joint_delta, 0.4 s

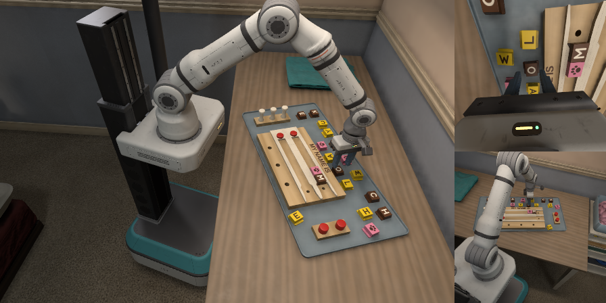R joints -9 45 93 0 43 65, 639 93 56, 0 0 -100, -82 -57 0, 39. Torso joints 479. Base. Camera 512 -708 826, -25 66 -71, 93 36 1

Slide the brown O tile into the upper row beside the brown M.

R501520500500480499500 B500500500
